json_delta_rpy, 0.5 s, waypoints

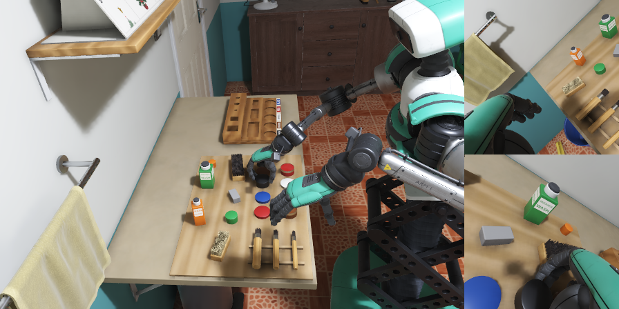R 507 35 39, 0 0 -100, 98 -22 0, 45, tips 15 16 124, 24 77 125, 6 76 125, -10 40 63, -21 39 57. L 332 421 263, 0 0 -100, -100 0 0, 96, tips 15 12 123, 21 -106 124, 4 -106 125, -13 -107 122, -28 -104 102. Base. Camera 286 1014 857, 26 -77 -58, -96 -26 -8

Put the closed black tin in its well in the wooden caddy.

{"right": {"position": {"x": 7.6, "y": -69.0, "z": 36.2}, "grip": 0.32, "thumb": {"thumb_x": 0.9, "thumb_y": 14.6, "thumb_z": -2.3}, "index": {"index_x": -0.9, "index_y": -8.5, "index_z": -1.0}, "middle": {"middle_x": 0.0, "middle_y": -8.1, "middle_z": -2.0}, "ring": {"ring_x": 0.1, "ring_y": 0.0, "ring_z": -5.2}, "little": {"little_x": 0.0, "little_y": 0.8, "little_z": -3.4}}, "left": {"position": {"x": -0.3, "y": 0.3, "z": 0.4}, "rotation": {"roll": 0.0, "pitch": 0.1, "yaw": 0.0}}, "base": {"forward": 0.3, "left": -0.2, "turn_left": 0.0}}
